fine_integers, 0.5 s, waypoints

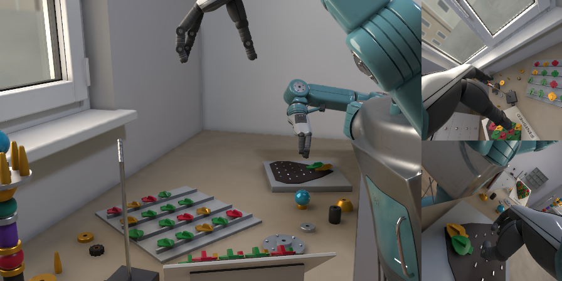R 260 -396 68, -3 11 -99, 18 98 10, 16, tips 16 23 112, 18 64 108, 6 43 74. L 560 87 416, 0 0 -100, -100 0 0, 96, tips 15 12 123, 21 -106 124, 4 -106 125. Base. Camera 618 846 464, -6 -96 -26, -100 6 -1
26025,-39608,6827,-2795,-30803,-1613,1571,1639,2289,11246,1798,6402,10817,614,4317,7418,55995,8712,41636,-22213,22204,-9,9600,1520,1198,12310,2118,-10566,12424,410,-10619,12530,0,0,0

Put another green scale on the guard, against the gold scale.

39923,-27512,8018,-8662,-29879,-1664,921,1739,2989,10646,1797,6411,10812,609,4319,7431,56069,8709,41557,-22221,22207,3,9600,1520,1198,12310,2118,-10566,12424,410,-10619,12530,-9,-3,-3
